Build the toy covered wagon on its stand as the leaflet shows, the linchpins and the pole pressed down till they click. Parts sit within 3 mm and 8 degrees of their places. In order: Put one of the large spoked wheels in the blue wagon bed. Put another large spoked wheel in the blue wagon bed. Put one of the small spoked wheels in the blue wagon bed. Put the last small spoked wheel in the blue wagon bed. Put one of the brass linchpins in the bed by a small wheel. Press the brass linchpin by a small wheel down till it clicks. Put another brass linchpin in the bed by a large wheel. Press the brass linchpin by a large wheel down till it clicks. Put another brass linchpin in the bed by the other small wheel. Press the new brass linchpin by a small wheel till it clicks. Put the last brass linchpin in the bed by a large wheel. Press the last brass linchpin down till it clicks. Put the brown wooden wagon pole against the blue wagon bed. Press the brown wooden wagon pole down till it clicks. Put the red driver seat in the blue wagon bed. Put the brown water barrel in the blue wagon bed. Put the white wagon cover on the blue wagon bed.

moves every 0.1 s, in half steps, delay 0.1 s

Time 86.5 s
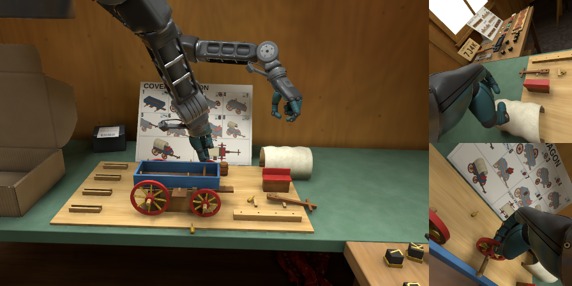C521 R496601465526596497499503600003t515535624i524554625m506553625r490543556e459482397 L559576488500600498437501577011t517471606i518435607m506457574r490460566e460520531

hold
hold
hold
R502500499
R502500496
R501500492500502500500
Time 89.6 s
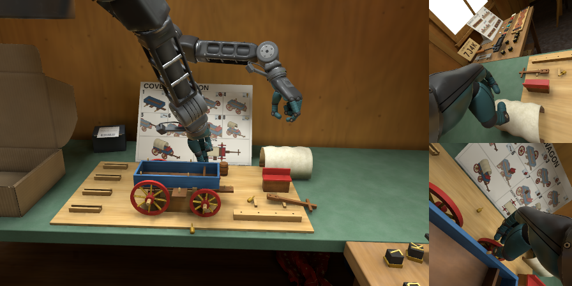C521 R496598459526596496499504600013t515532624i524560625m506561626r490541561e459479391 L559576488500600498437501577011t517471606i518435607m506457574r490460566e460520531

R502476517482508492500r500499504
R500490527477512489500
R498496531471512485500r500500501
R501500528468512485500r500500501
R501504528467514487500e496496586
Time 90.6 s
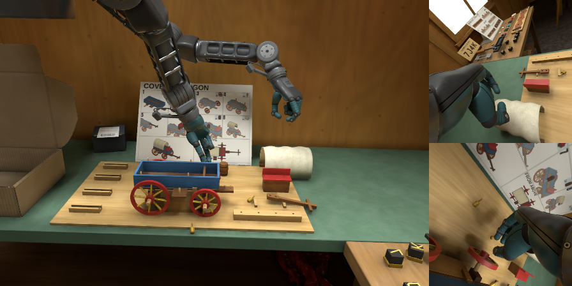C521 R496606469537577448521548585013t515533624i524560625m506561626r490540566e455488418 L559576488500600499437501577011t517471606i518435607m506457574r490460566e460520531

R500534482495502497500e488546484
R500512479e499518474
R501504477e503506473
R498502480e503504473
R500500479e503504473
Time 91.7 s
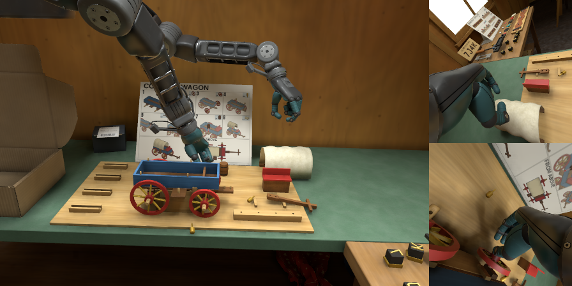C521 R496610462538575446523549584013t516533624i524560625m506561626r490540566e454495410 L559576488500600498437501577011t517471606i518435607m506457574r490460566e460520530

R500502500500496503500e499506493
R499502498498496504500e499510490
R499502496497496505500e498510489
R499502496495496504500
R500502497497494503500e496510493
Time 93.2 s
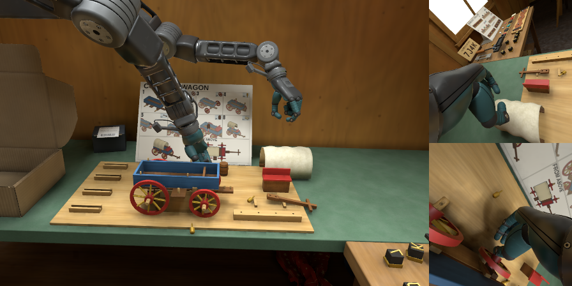C521 R495611461536575445512555583012t514534624i524560625m506561626r490540566e452500406 L559576488500600498437501577011t517471606i518435607m506457574r490460566e460520531

R501490528e492514509
R500470537503502500500t500499500e493514495
R498446528505506503500e499504472
R499436514511514506500e502498453
R501448507516520510500e497508452
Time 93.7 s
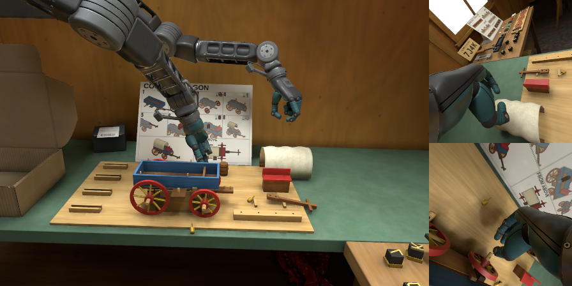C521 R495601467532578447514551585013t515532624i524560625m506561626r490540566e452502402 L560576488500600498437501577011t517471606i518435607m506457574r490460566e460520531

R501464504521524511500e490520455
R501472502523526511500e489518457
R500474500525528510500
R500476500524526509500
R498476501524526509500
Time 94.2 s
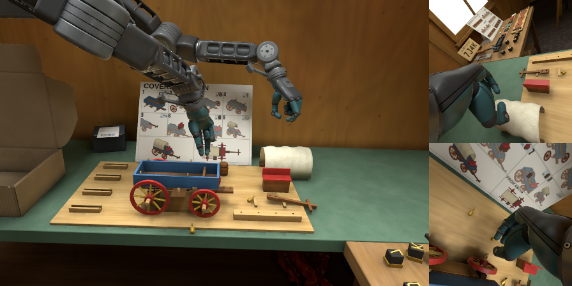C521 R494593468513590459530536588013t515532624i524560625m506561626r490540566e450505391 L560576488500600498437501577011t517471606i518435607m506457574r490460566e460520531

R497476503525526507500
R497476500525526507500
R497476500525526504500
R497476500527526503500
R496476501525524502500
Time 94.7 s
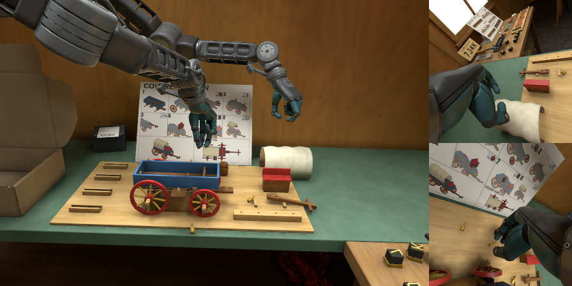C521 R493587469501598479549518585013t515532624i524560625m506561626r490540566e447507380 L560576488500600498437501577011t517471606i518435607m506457574r490460566e460520531

R496478501524524500500
R496478501524524500500
R496482501521522500500
R497486500516516500500e487506479
R498490501510508499500
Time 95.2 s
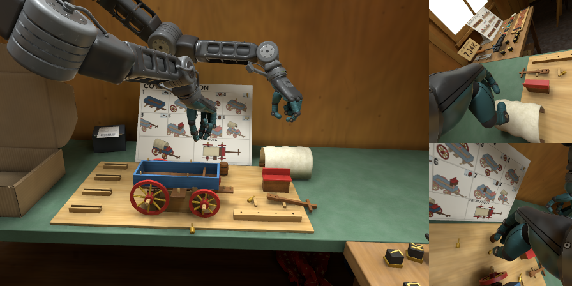C521 R492582470499600498565502576013t515532624i524560625m506561626r490540566e442511372 L559576488500600498437501577011t517471606i518435607m506457574r490460566e460520531

R502496499506504500500
hold
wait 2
Rt500499501i500503501m500499499
Rt500490502i499514503m499493494
Rt500474503i497529503m499482475
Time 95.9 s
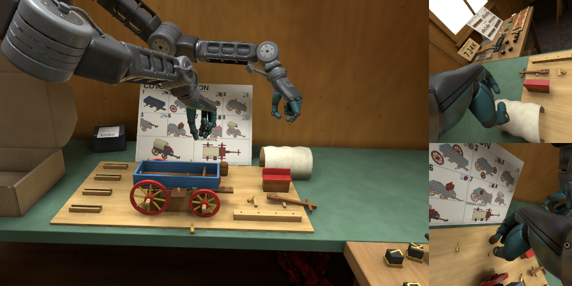C521 R493581470498600500567501575014t515532625i524562626m506560625r490540566e441511371 L559576488500600498437501577011t517471606i518435607m506457574r490460566e460520531

Rt500462499i494537499m500485461
Rt501465496i495531495m501492460
Ri494518495m501499476
Rm501499490
Rm500500495
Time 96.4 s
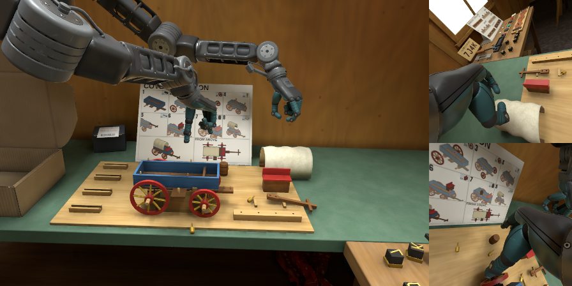C521 R493581470498600500567501575068t515490623i517602625m506544579r490540566e441511371 L559576488500600498437501577011t517471606i518435607m506457574r490460566e460520531

Rm500500496
hold
B498500498
B491499490
R498500501 B478497477
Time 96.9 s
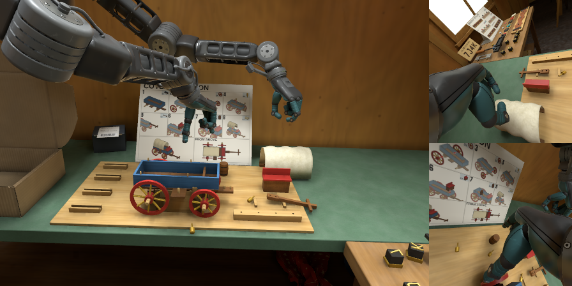C521 R492581470498600501567501574071t515488623i515604624m506543574r490540566e439511371 L559575487500600498437501578011t517471606i518435607m506457574r490460566e459520530

B464494462
B452490450
B444487441
B439485436
B439482434
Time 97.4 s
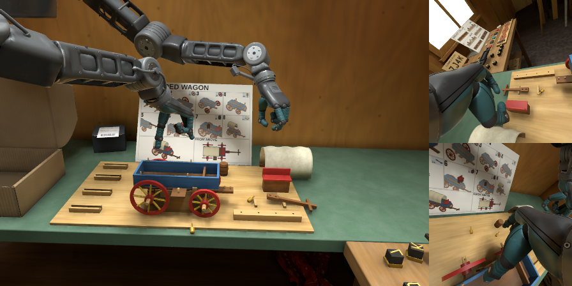C521 R470581451498600501578501562071t515488623i515604624m506543574r490540566e396511362 L538575457500600498450501587011t517471606i518435607m506457574r490460566e445520514

B443479437
B450478443
B459480452
B470485464
B483491479
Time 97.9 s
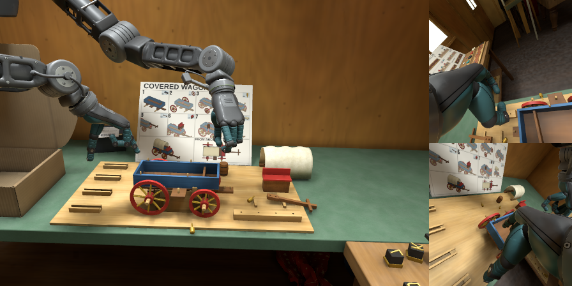C521 R436582428499600501589501545071t515488623i515604624m506543574r490540566e350511355 L504576420499600499469501595011t517471606i518435607m506457574r490460566e426520496

hold
hold
hold
hold
hold
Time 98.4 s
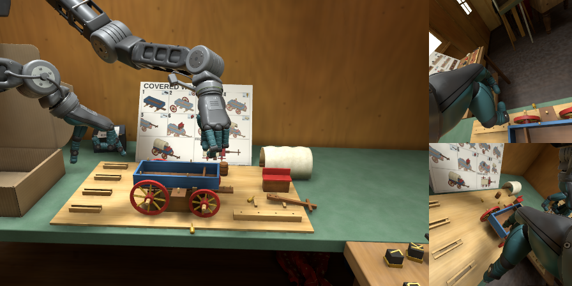C521 R433581426499600501590501543071t515488623i515604624m506543574r490540566e347511355 L501575417500600499471501596011t517471606i518435607m506457574r490460566e425520495

hold
hold
hold
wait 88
Rt500506502i500497501 L503500524502496496500
Rt500511502i500495501 L506500553504490489500
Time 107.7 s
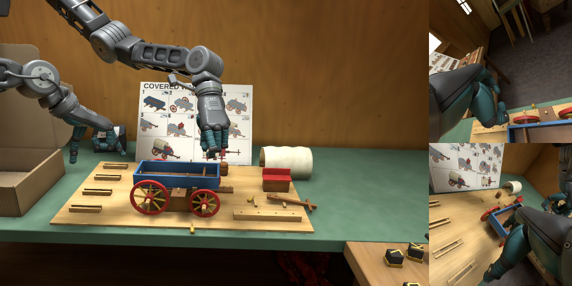C521 R432581426499600501590501543071t515488623i515604624m506543574r490540566e347511355 L501575416500600498471501596011t517471606i518435607m506457574r490460566e425521496

L509502586507482483500
Ri500496500 L510500600508480479500
Rt499504500 L513500609511478477500
Rt499503500 L513504611511478477500
Rt500504499i500504498 L513518609513478478500
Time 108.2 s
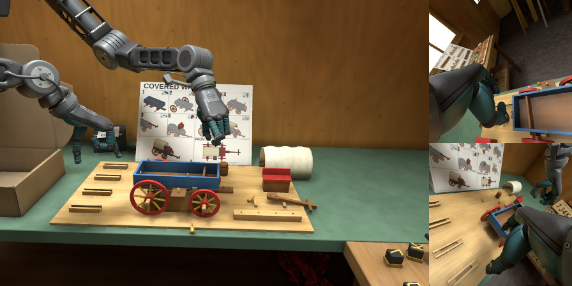C521 R432581426499600501590501543053t515500625i515593627m506543574r490540566e347511355 L504576440516598507456501590011t517471606i518435607m506457574r490460566e417529519

Rt500503499 L512540599513480481500
Rt500504497 L510566581511482485500
Rt500505493i500509498 L507588566508486488500
Rt500505493 L505602554508490491500
Rt500503494 L505606549508490491500
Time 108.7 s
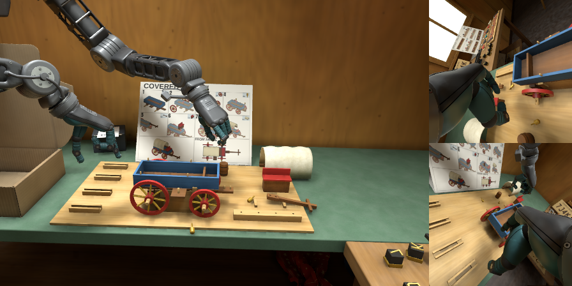C521 R432581426499600501590501543048t515507620i515596627m506543574r490540566e347511355 L507591463528594519442500582011t517471606i518435607m506457574r490460566e409533528

Rt500505491 L507604544508490491500
Rt500506491 L505600539506492492500
Rt501507492 L503580524503496495500
Rt501506496 L501558510
Rt501504498 L500532503502498499500
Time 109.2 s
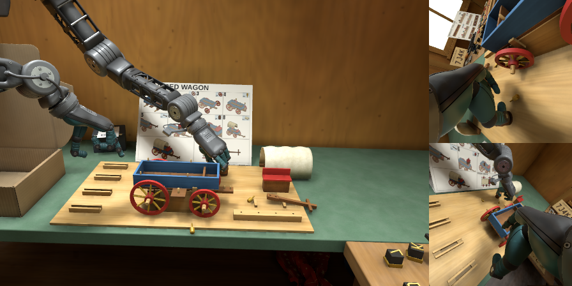C521 R432581426499600501590501543042t516516608i515601625m506543574r490540566e347511355 L509615473532591526437500578011t517471606i518435607m506457574r490460566e408535522

Rt501507499
hold
hold
Rt500501500
hold
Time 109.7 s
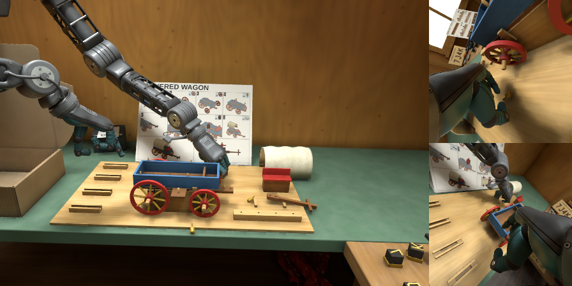C521 R432581426499600501590501543034t517523607i515601625m506543574r490540566e347511355 L509617473532591527437500577011t517471606i518435607m506457574r490460566e408536521

Rt499496500
Rt499498499i499495501m500500499r500500499 L503500500
Rt500499500i500497500m500500501r500499500
Rt500502500i499497500m500500501r500499500
Ri500502499m500500501r500500501
hold
Ri500504498
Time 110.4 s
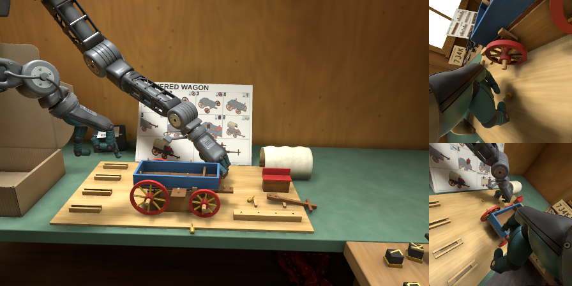C521 R432581426499600501590501543031t517523607i515593627m506543575r490540567e347511355 L509617473532591527437500577011t517471606i518435607m506457574r490460566e408536520

Ri500504498
Rt500497500i500505499m500500499r500500499
Rt500502499i500497501m500500497r500500497
Rt500506498i500488502
Rt501508498i501484502m500500497r500500497
Rm500500497r500500497
Rt500503499i500494500m500500497r500500497
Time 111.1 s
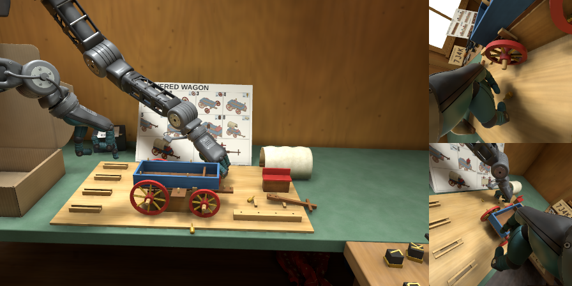C521 R432581426499600501590501543020t517528605i516582629m506543571r490540563e347511355 L509617473532591527437500577011t517471606i518435607m506457574r490460566e408536520

Rt500494502i499515497m500500503r500500503
Rt500497502
Rt500499502i499514497
Ri500503498m500500502r500500502
Rt500503500i500498499
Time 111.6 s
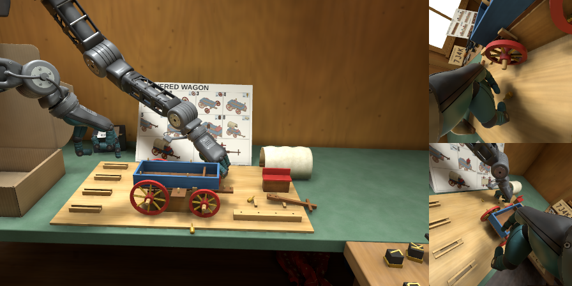C521 R432581426499600501590501543027t517527607i515594626m506543574r490540565e347511355 L509617473532591527437500577011t517471606i518435607m506457574r490460566e408536520

Rt500504500i500496500
Ri500494496
Ri500494494
Ri500495493
Ri500496493
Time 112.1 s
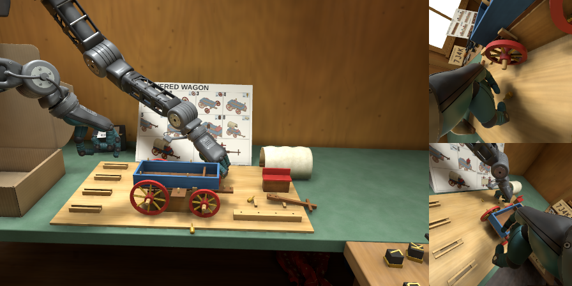C521 R432581426499600501590501543019t517531607i515586621m506543574r490540566e347511355 L509617473532591527437500577011t517471606i518435607m506457574r490460566e408536520

Rt500499500i500496493
Rt500494500i500496493
Rt500492500i501496493
Rt500492500i501496495
Ri501496497
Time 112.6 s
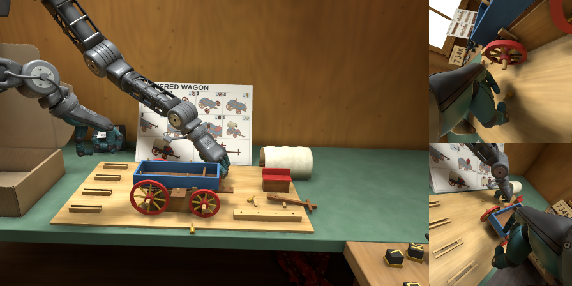C521 R432581426499600501590501543021t517525607i516579610m506543574r490540566e347511355 L509617473532591527437500577011t517471606i518435607m506457574r490460566e408536520

Ri501496499
Ri501496500
Ri501495500
Ri500495500
Ri500495500
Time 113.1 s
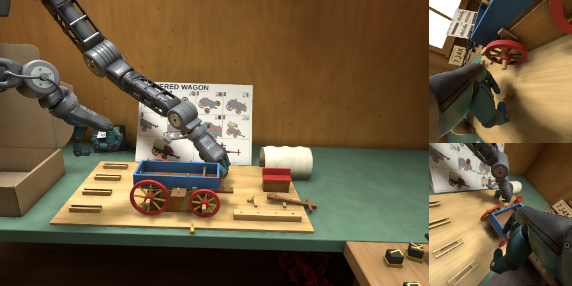C521 R432581426499600501590501543021t517521607i517572608m506543574r490540566e347511355 L509617473532591527437500577011t517471606i518435607m506457574r490460566e408536520

Ri500495500
Rt500499500i501495500
Ri501495500
Ri501495500
Ri501495500
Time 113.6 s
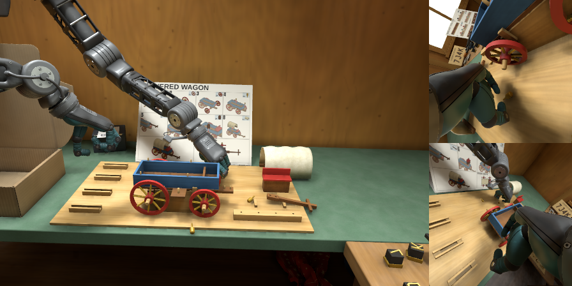C521 R432581426499600501590501543018t517521607i518565608m506543574r490540566e347511355 L509617473532591527437500577011t517471606i518435607m506457574r490460566e408536520

Ri501495500
Ri500495500
Ri500495500
Ri500495500
Ri501495500
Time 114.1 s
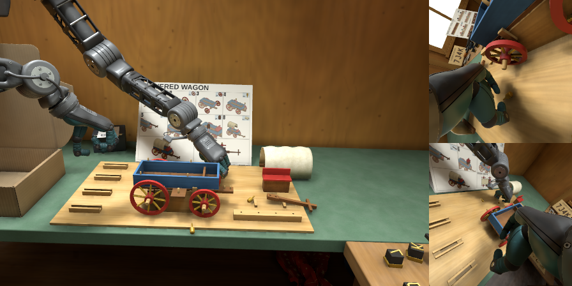C521 R432581426499600501590501543015t517521607i518558608m506543574r490540566e347511355 L509617473532591527437500577011t517471606i518435607m506457574r490460566e408536520

Ri501495500
Rt500503499i500497498
Rt500501500i500498500
Rt500505500i500498500
Rt500505500
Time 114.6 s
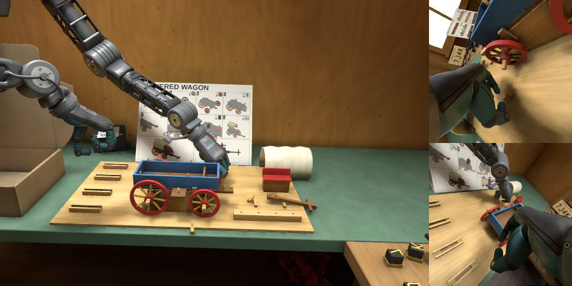C521 R432581426499600501590501543010t517523607i519552608m506543574r490540566e347511355 L509617473532591527437500577011t517471606i518435607m506457574r490460566e408536520

hold
Rt501505500
Rt501505500
Rt501505500
Rt500505500
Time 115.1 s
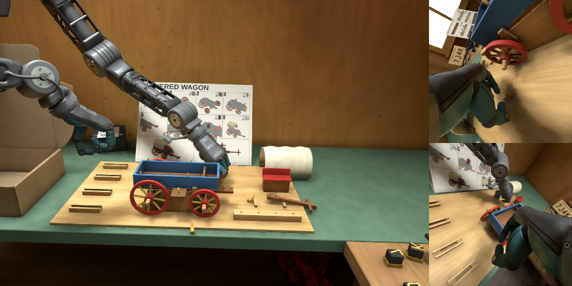C521 R432581426499600501590501543001t518531607i519551608m506543574r490540566e347511355 L509617473532591527437500577011t517471606i518435607m506457574r490460566e408536520

Rt500505500 L499504498500502500500
Rt500505500 L492514494500504500500
Rt500505500 L489522491499504498500
Rt500505500 L489524488
Rt500505500 L492518491
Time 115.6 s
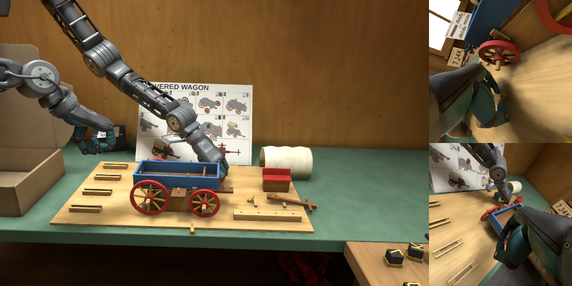C521 R432581426499600501590501543000t518538607i519551608m506543574r490540566e347511355 L507621471533591526438501579011t517471606i518435607m506457574r490460566e408536519

Rt500505499 L498508494
Rt500502498i500497498m500500498r500500498 L500504500
Rt500502498m500500497r500500497
Rm500500497r500500497 Lt500495500i500504501
Rm500500497r500500497
